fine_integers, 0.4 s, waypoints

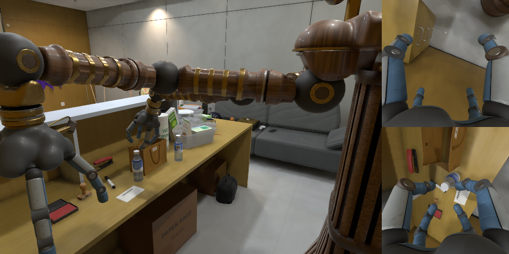R 866 165 237, 40 8 -92, -78 56 -29, 73, tips 0 -46 179, 46 0 179, 0 46 179, -46 0 179. L 482 805 360, 2 1 -100, -38 -93 -1, 195, tips 0 110 179, 110 0 179, 0 -110 179, -110 0 179. Camera 47 962 643, 51 -81 -28, -84 -54 0
86578,16502,23734,-12996,24128,-1734,7279,0,-4630,17900,4607,2,17866,0,4609,17867,-4610,2,17867,48179,80469,36022,-30712,6037,-261,19540,0,10975,17883,10969,0,17886,-5,-10978,17881,-10982,0,17880

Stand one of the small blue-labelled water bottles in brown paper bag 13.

86826,16566,23126,-13008,24061,-1689,7307,0,-4594,17919,4644,2,17877,0,4644,17877,-4644,2,17877,48135,80467,36041,-30714,6034,-259,19540,0,10975,17883,10969,0,17886,-4,-10978,17881,-10982,0,17880
